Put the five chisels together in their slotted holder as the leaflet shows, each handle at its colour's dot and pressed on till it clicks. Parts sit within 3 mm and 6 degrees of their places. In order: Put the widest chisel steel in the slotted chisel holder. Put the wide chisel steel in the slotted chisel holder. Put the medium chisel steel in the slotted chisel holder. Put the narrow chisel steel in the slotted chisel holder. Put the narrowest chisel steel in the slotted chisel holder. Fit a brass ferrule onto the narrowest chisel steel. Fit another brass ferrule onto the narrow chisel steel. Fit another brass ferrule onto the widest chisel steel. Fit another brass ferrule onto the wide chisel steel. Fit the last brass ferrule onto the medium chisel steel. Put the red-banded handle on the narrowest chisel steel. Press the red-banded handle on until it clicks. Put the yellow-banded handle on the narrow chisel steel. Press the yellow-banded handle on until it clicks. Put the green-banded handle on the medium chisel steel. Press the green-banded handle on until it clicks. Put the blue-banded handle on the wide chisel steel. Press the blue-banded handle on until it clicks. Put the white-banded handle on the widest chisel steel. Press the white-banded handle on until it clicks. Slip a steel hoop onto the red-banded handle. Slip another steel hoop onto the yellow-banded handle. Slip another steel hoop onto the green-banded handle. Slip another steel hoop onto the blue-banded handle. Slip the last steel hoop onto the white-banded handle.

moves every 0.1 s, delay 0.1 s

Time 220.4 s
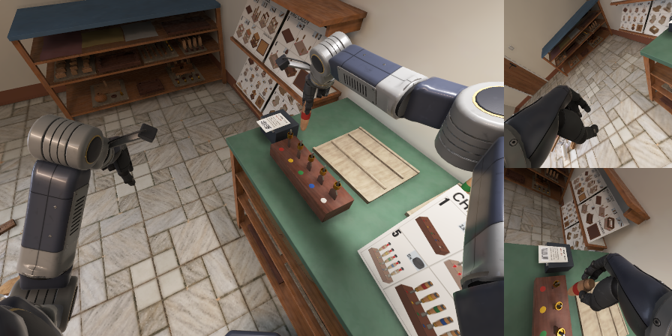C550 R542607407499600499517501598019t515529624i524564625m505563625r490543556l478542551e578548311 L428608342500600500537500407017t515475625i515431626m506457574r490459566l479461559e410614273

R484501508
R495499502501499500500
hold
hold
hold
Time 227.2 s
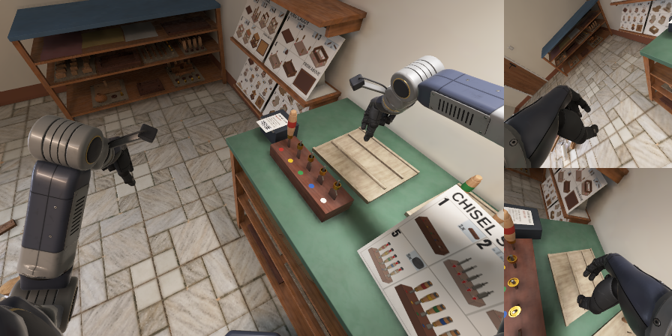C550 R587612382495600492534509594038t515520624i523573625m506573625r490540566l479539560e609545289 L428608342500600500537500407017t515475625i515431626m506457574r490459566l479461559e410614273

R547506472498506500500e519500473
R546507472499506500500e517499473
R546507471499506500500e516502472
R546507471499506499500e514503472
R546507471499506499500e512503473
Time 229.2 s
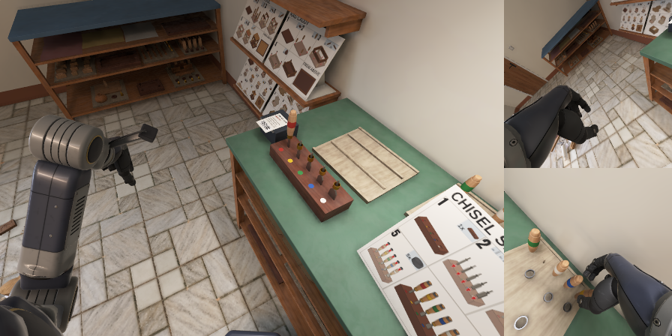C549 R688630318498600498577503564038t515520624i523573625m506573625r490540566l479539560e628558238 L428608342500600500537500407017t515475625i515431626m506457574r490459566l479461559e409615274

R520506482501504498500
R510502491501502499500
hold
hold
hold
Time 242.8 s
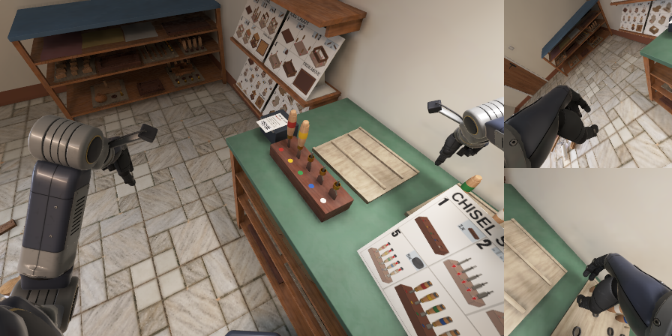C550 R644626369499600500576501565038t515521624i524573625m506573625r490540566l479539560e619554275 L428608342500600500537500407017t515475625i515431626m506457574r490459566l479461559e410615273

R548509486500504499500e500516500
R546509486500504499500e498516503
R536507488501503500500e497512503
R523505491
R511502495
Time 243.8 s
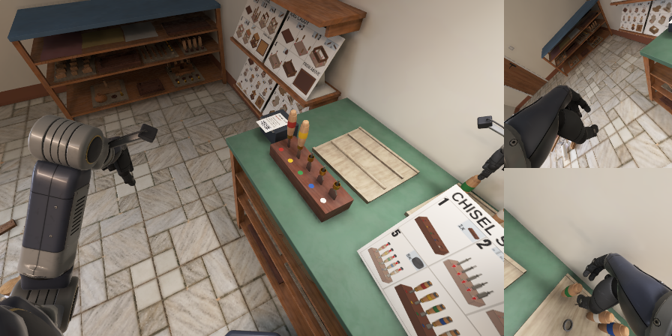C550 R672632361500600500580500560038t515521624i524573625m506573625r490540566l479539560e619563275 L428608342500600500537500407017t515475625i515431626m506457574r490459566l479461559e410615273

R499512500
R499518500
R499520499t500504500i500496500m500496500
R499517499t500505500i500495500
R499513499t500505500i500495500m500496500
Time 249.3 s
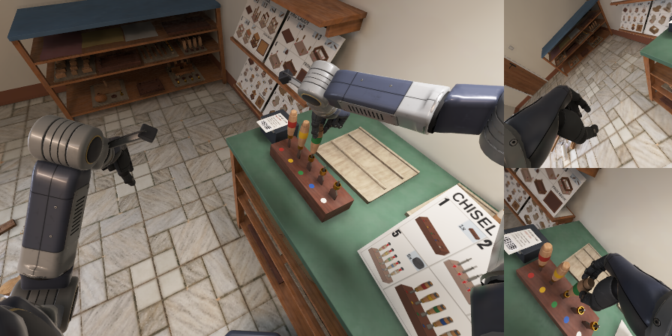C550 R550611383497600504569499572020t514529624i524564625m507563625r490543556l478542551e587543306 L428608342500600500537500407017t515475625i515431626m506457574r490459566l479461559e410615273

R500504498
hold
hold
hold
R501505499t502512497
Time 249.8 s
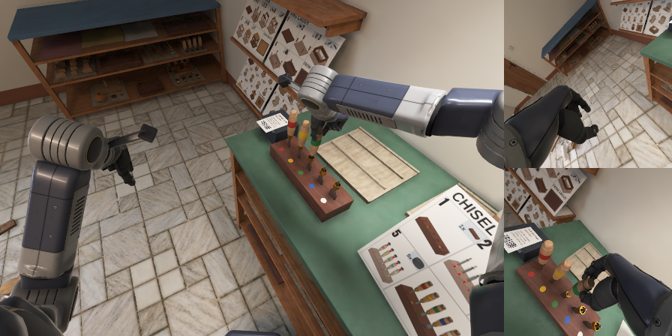C550 R549613383497600504569499572020t514529624i524564625m507563625r490543556l478542551e587544306 L428608342500600500537500407017t515475625i515431626m506457574r490459566l479461559e410615273

R501511499t502509498i499494498m500496499
R500512499t500503500i500498500m500499500
R500510499t499499500i500501500m500501500
R501506499t499498500i500502500m500502500
Rt500497500i500503500m500504500
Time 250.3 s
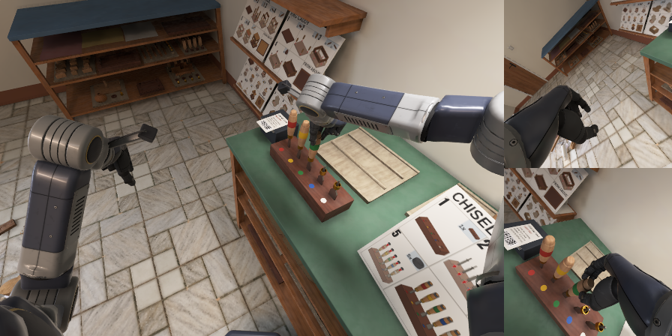C550 R550618383497600504569499572022t514528625i524565626m507564625r490543556l478542551e587547307 L428608342500600500537500407017t515475625i515431626m506457574r490459566l479461559e410615273

Ri500503500
R500498499i500503500r500499501l500499501e497496501
R500489499500500499500m500502500r500499502
R500480499499500499500t501506500i500494500m500496500r500498510l501498508
R499478499497500498500t501512500i500488500m500489500l501498508
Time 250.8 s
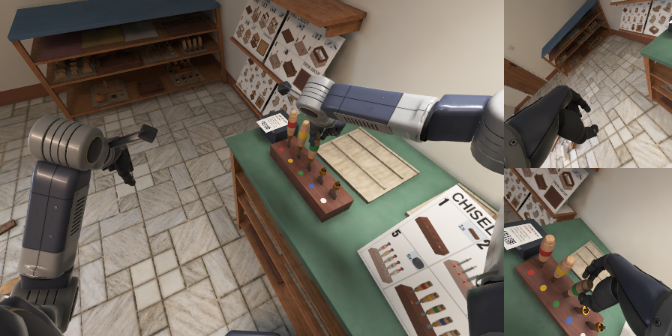C550 R550617383498600504569499572029t514525625i524569626m507568625r490542557l478541552e586545307 L428608342500600500537500407017t515475625i515431626m506457574r490459566l479461559e410615273

R500481500497500498500t501506499i499497499m499498499
R500488500498500499500t500502500i500496500m500498500
R500496499t500501500i500498500m500499500
Rt501508498i499493499m500494499r500500499l500500499
Rt500503500i500496500m500497500r500499500l500501500
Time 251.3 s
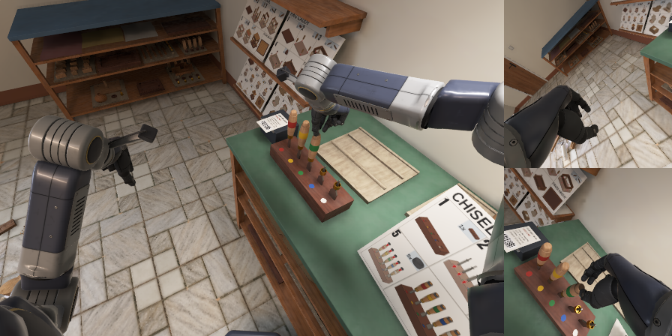C550 R549610383500600500569500572013t515533624i524560626m507562625r490541566l479539560e585542307 L428608342500600500537500407017t515475625i515431626m506457574r490459566l479461559e410615273

R501502499t500503499i500498499l500501500
R501506499t500507498i499496499m500497499r500500498l500500499
R501508499t499500500i500499500m500499500r499500500l500499500
R500507499t500504499i500497500m500497499r500501499l500500499
R500509498500500500500t500502500m500499500r500501498l500500498
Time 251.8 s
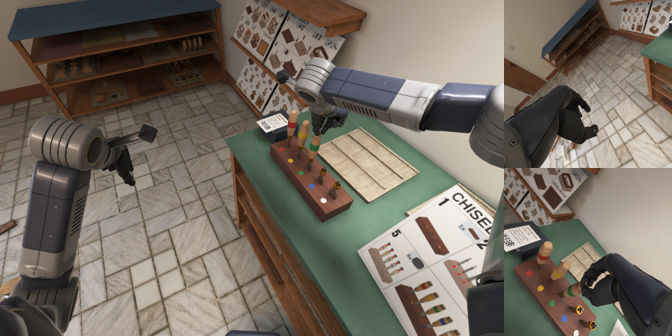C550 R550611383500600500569500572001t515540623i523555625m506557624r490540565l479539559e585544307 L428608342500600500537500407017t515475625i515431626m506457574r490459566l479461559e410615273

R500511498r500500497
R501512498r500500497l501500498
R501511499r500500497l501501498
Rl501501498
Ri499499499r500501498l500501498
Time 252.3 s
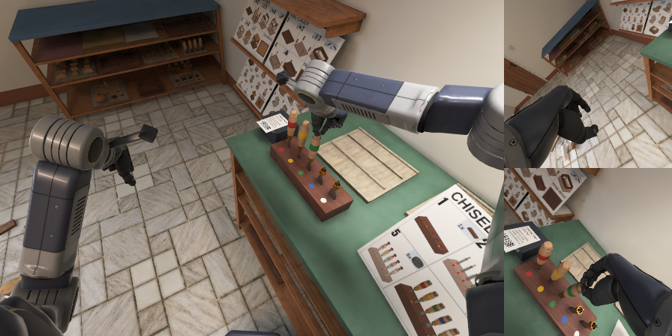C549 R550612384500600501569499572000t515540623i524554625m507558625r490541561l479540556e585544308 L429608343500600500537500407017t515475625i515431626m506457574r490459566l479461559e410615274

R500509498t501500500e498501501
R500500498t500499500e498495500
R501489498i500499500m499500500
R508485496t500495501i501504501m500504501r500500501l500499501
R516487491500501500500t500487501i501513501m500511501r500499504l501498503
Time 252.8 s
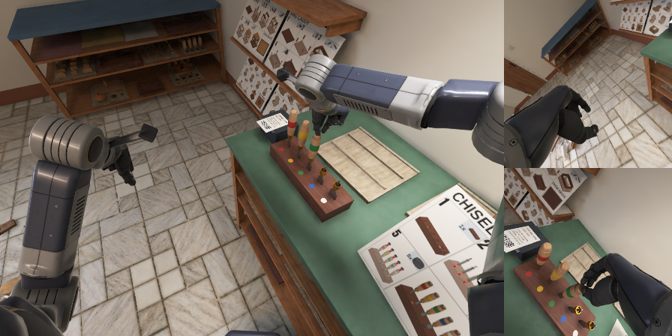C550 R550609383500600500569500572001t515540623i523554625m506557625r490541560l479541554e585542307 L428608342500600500537500407017t515475625i515431626m506457574r490459566l479461559e410614273

R531495485500503500500t500482501i500516500m500515500r500499505l500499503
R543503481500504500500i500514500r500499505e530496481
R550508479500505500500m500506500r500500502l500500502e532496477
R551509479500505500500t500497500r500500502e531498475
R551508479500504500500l500500502e530500474
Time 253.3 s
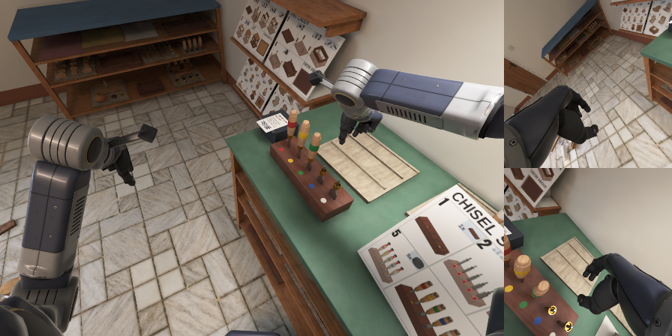C550 R570609374500600500574500567036t515521624i524572625m506573625r491540565l479539558e598539298 L428608342500600500537500407017t515475625i515431626m506457574r490459566l479461559e410614273

R550508479500504500500e528499472
R550509478500505500500e528508471
R550509478500505500500e527516471
R550509479500504500500e523512471
R550509479500504500500e519506471
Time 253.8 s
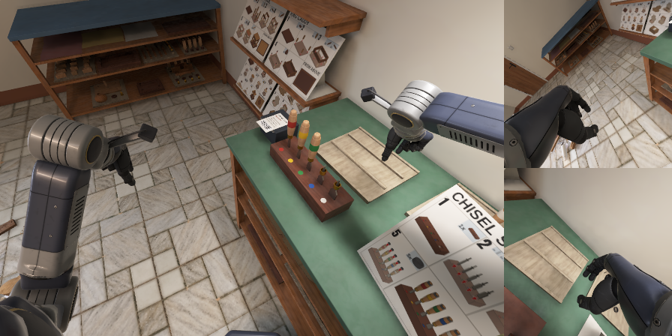C550 R598614363500600500579500561037t515520624i524573625m506573625r491540566l478539559e614542282 L428608342500600500537500407017t515475625i515431626m506457574r490459566l479461559e410615274

R550508479500505500500e516503471
R549508479500505500500e514505472
R549508479500504499500e512505473
R550508479500504499500e510505475
R550508479500505500500e508505477
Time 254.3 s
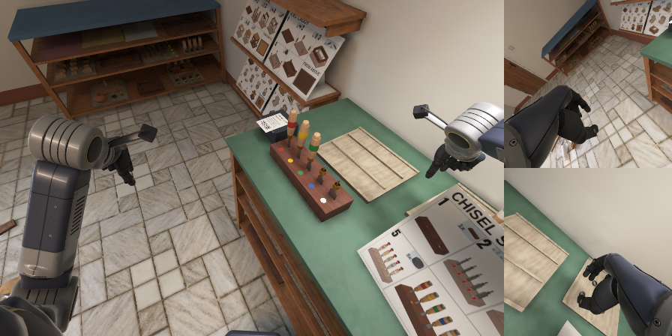C549 R626619352500600500584500554037t515520624i524573625m506573625r490540566l478539559e623544265 L428608342500600500537500407017t515475625i515431626m506457574r490459566l479461559e410615274

R550508479500505500500e507506477
R550508479500505500500e506509480
R549508479500505500500e505509481
R549508478501504499500e504509485
R549508478501504499500e503509489
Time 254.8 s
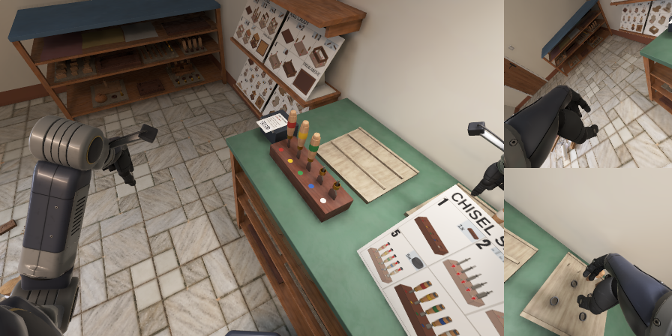C549 R653625340500600500589501546037t515520624i524573625m506573625r490540566l478539559e626548253 L428608342500600500537500407017t515475625i515431626m506457574r490459566l479461559e410615273

R549508478500505500500e502511491
R549508479500505500500e501511494
R549508479500505499500
R546508480500504499500
R535507483501503499500
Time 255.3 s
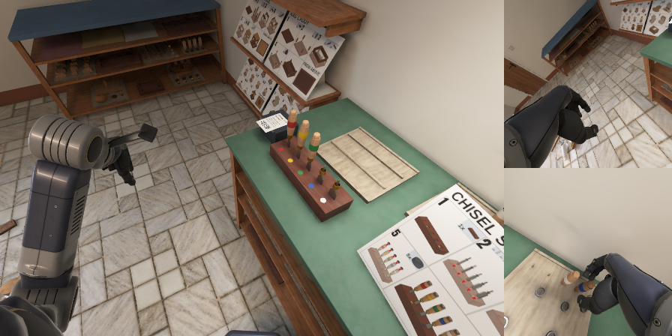C549 R681629328500600500592500538037t515520624i524573625m506573625r490540566l478539559e627554248 L428608342500600500537500407017t515475625i515431626m506457574r490459566l479461559e410614274

R523506487
R511502493
hold
R499499500
hold
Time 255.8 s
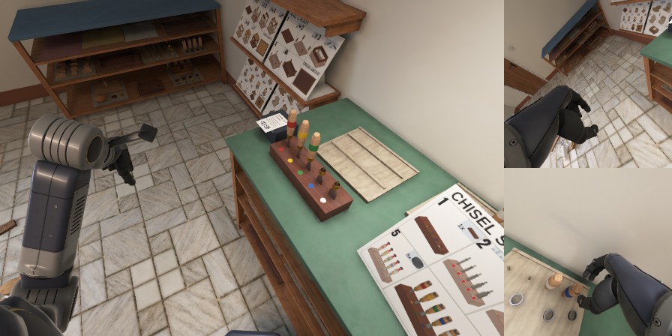C549 R690632324500600500593500537037t515520624i524573625m506573625r491540566l478539559e627559248 L428608342500600500537500407017t515475625i515431626m506457574r490459566l479461559e409614274

hold
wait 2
R498498499
R497498500
hold
hold
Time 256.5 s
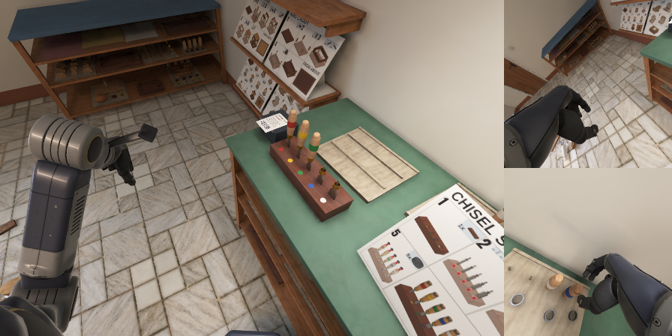C549 R690632325500600500593499537037t515520624i524573625m506573625r490540566l478539559e627559248 L428608342500600500537500407017t515475625i515431626m506457574r490459566l479461559e410614274

hold
R499505498
R500513498e499505504
R500519498
R500520499t500504500i500496500m500496500
R499518498t500505500i500495500m500495500
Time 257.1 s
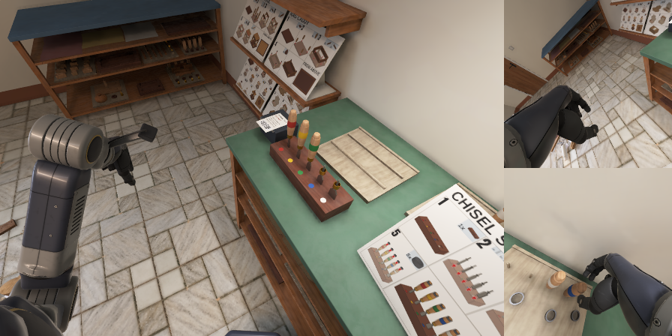C549 R690637324500600500593500537037t515520624i524573625m506573625r490540566l478539559e627561249 L428608342500600500537500407017t515475625i515431626m506457574r490459566l479461559e409614274

R499513498i500495500m500495500
R499506499500500500500t500504500i500495500m500495500
Rt500503500i500495500m500495500
R499499499t500504500i500495500m500495500
Rt500499500i500495500m500495500
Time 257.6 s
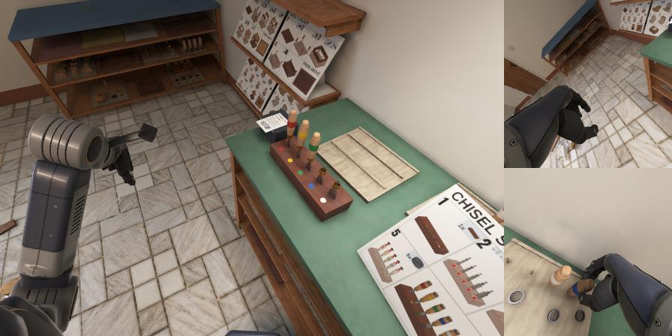C549 R690643324500600500593500537024t515526624i524565626m506565625r490540566l478539559e627565250 L428608342500600500537500407017t515475625i515431626m506457574r490459566l479461559e409614274

Rt500503499i500498499m500499499
Rt501511497i499496498m500497498r500500498l501500498
Rt502519495i499494498m500495497r500500497
R499497499t502519495i498492498m500493497l501500497
R499488499i498491497m500492497r500500497
